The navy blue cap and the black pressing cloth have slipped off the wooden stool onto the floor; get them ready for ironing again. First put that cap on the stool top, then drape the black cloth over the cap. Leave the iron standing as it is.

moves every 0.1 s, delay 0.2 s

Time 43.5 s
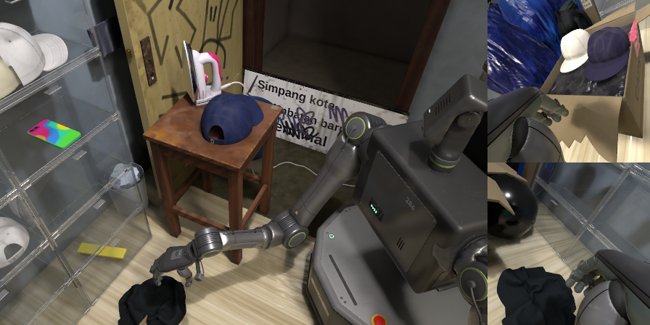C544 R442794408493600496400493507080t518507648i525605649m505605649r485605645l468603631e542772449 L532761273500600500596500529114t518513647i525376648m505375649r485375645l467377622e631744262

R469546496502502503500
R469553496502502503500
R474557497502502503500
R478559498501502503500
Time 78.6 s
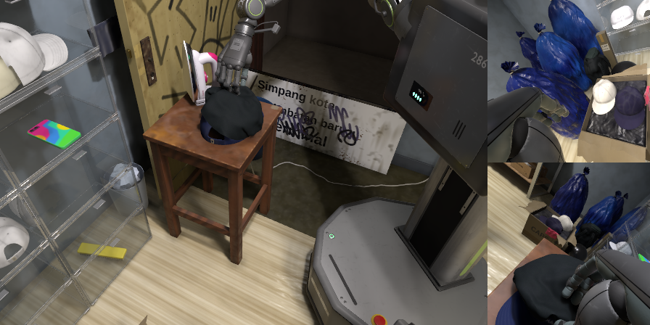C544 R497672519500600500456500410033t518530648i525582649m505581649r485581645l467584630e574592584 L531663273500600500596500529114t518513647i525376648m505375649r485375645l467377622e631647262

R498472497t500490500i500509500m500510500r500510500l500510500
R496463495t500489500i500510500m500510500r500511500l500511500
R491453490499499500500m500507500
R485446484i500504500
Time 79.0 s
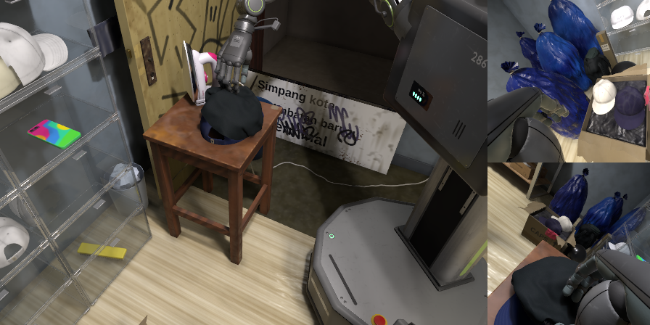C544 R497668519500600500456500410045t518524648i525587649m505588649r485588645l467591630e573585584 L531663273500600500596500529114t518513647i525376648m505375649r485375645l467377622e631647262

R482448480
R482456481498500500500
R485466483
R486473486
